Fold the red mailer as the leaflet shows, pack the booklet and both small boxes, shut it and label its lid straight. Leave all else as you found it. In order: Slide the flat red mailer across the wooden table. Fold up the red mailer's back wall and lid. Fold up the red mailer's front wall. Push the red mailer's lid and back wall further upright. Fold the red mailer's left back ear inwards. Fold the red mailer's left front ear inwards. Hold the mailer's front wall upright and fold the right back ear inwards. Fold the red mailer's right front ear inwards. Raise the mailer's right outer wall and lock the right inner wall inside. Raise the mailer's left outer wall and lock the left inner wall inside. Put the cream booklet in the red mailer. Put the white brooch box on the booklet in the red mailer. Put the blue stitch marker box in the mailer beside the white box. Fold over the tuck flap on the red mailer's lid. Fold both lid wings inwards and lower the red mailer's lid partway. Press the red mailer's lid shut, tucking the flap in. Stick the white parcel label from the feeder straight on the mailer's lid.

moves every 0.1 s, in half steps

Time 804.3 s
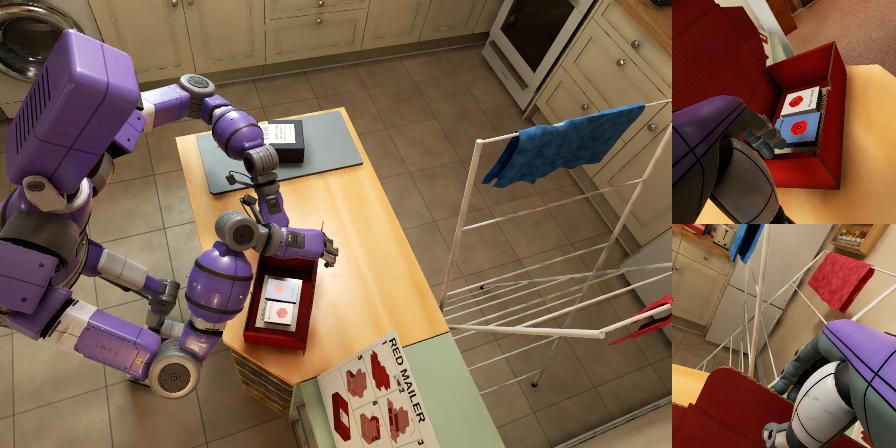C559 R517726364535593510594466497025t515526624i521567625m504566625r488567622e451729301 L488773398499599488457510590084t515503624i521403626m504404626r487403622e432731482

R500504500498500482500t500503500i500495500m500495500r500495500
R500504500498500482500t500503500i500495500m500495500r500495500
R502504500500500482500t500503500i500495500m500495500r500495500 Lm499496500
R492506501497500472500t500504500i500494500m500495500r500495500
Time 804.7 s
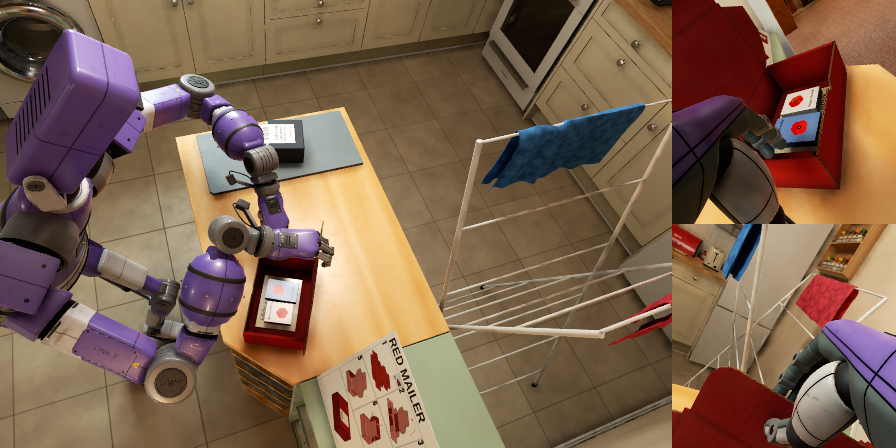C559 R517726365547588509588453498016t515530624i521561626m504561625r488562622e448733299 L488773398499599488457510590084t515503624i521403626m504404626r487403622e432731482

R474512502494500453500i500495500m500495500r500495500
R461514505493500439500t500504500i500494500m500495500r500495500e451552467 L500514500m498496501
R461518505494500435500t500504500i500494500m500495500r500495500e447554469
R465522505495498441500t500504500i500499499m500495500r500495500
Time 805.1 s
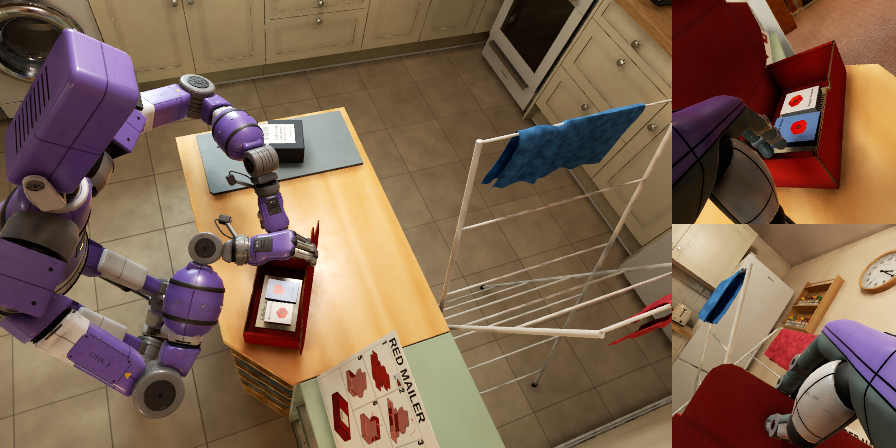C559 R511727365578562505562422500008t515533624i521557627m504555625r488556622e439743293 L488773398499599489457510590084t515503624i521403626m504404625r487403622e432731482

R467530505496498455500t500505499i500493498m500499500r500493500
R469536505496500474500t502516494i499484493m500497497
R474542504t503526488i498475489m500492495r500495498 Lm499496501
R482548502499500510500t504528486i498472487m501490494r501492496
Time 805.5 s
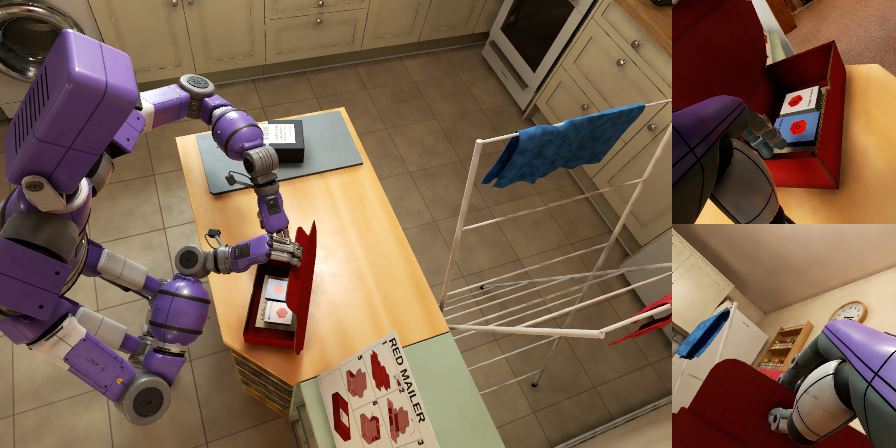C559 R504730366590543505543410502002t515539623i521558626m504554625r487552623e431751291 L487773398499599489457510590084t515503624i521403626m503403625r487403622e432731482

R492552503502500522500t503524488i498476489r501492496e492508499 Lm500496501
R500548502502500524500t503521490m501489494
R506536501501500516500i498479490r502491496
R508522501t504525487i499481491m500491495
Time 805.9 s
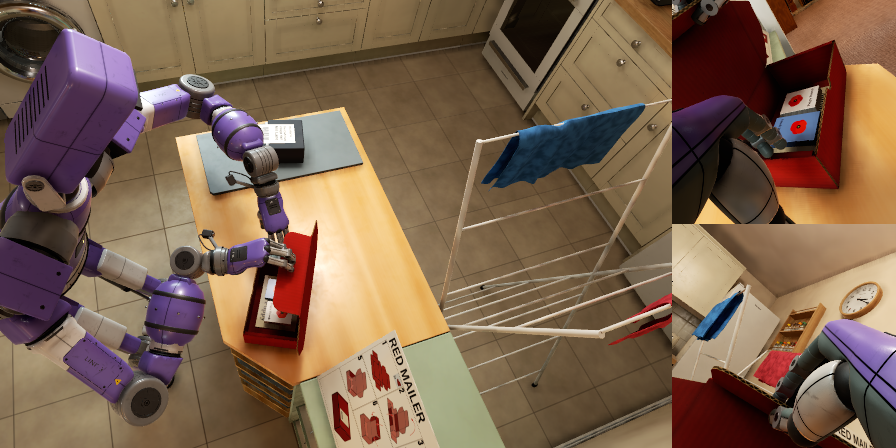C559 R501737366585552506552415502000t515539623i520552624m505553624r487551622e430752291 L487773398499599489456510590085t515503624i521403626m504403625r487403622e432731482

hold
hold
hold
R504526498502492520500t502514495i499491496m499495498r501496498 Lm500497502
